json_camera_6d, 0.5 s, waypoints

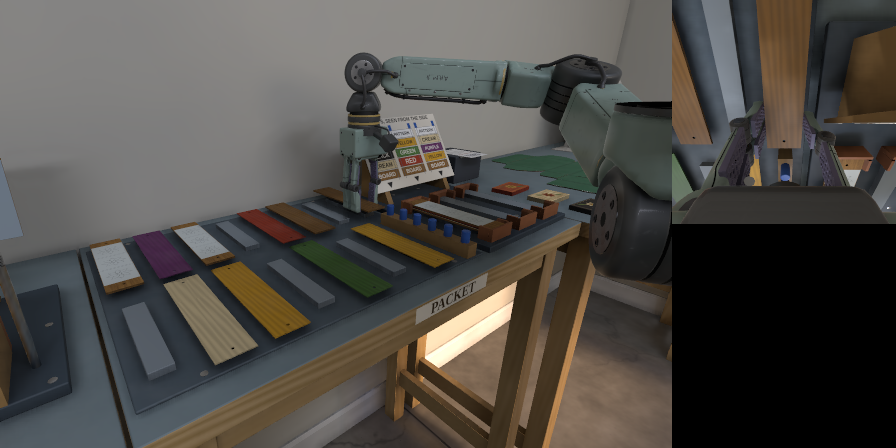R 56 -52 789, 1 93 36, 80 -22 56, 45. Base. Camera 260, -1 -93 -36
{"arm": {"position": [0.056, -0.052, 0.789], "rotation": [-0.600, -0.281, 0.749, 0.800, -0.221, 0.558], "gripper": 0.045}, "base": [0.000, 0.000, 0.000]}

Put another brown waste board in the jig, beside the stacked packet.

{"arm": {"position": [0.106, -0.068, 0.708], "rotation": [-0.599, -0.282, 0.749, 0.800, -0.222, 0.557], "gripper": 0.039}, "base": [0.000, 0.000, 0.000]}
